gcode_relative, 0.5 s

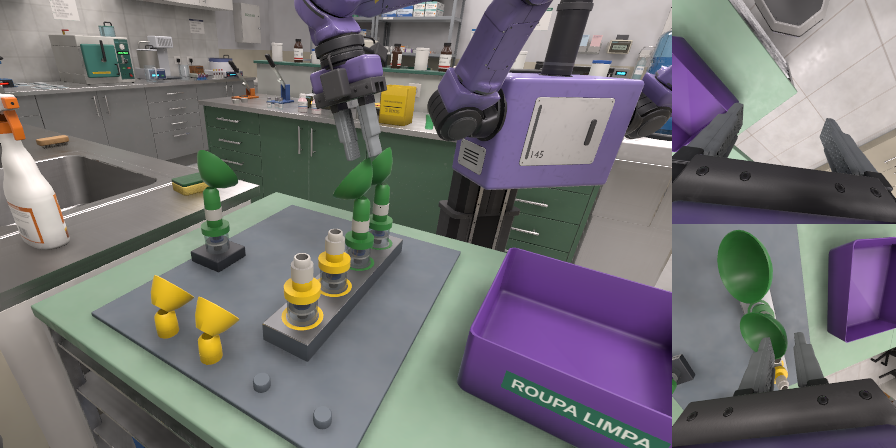R 296 -515 237, 21 24 -95, 63 71 32, 26. L 424 18 282, 0 0 -100, 0 100 0, 94. Base. Camera 810 -666 371, -88 19 -44, 20 98 4

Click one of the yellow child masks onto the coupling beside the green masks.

T1 G91 G1 X15.7 Y-60.2 Z16.8 A1.0 B-1.1 C-18.9 S31.5
